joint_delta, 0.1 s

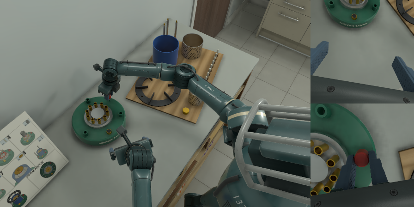R joints 86 49 -80 51 79 -84 27, 602 -475 107, 17 -7 -98, -42 -91 -1, 23. L joints 103 12 -86 94 -90 58 -159, 462 -142 260, 27 -59 -76, -91 -42 0, 110. Torso joints 373. Base. Camera 358 297 1127, 2 -59 -81, -100 -6 2

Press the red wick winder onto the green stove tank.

R479505501508495523504478 L500500500500500500500500
